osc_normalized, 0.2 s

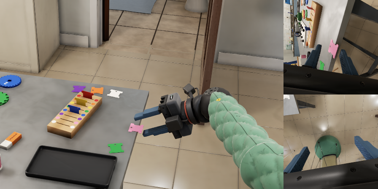R 610 -199 300, 0 0 -100, 0 -100 0, 110. L 715 171 17, 88 -12 -46, -46 5 -89, 45. Camera 697 1195 772, 2 -84 -54, -100 -6 5

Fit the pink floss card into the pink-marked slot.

[0.000, 0.000, 0.000, 0.000, 0.000, 0.000, -1.00, -0.007, 0.000, -0.001, -0.001, -0.100, 0.000, 0.18]
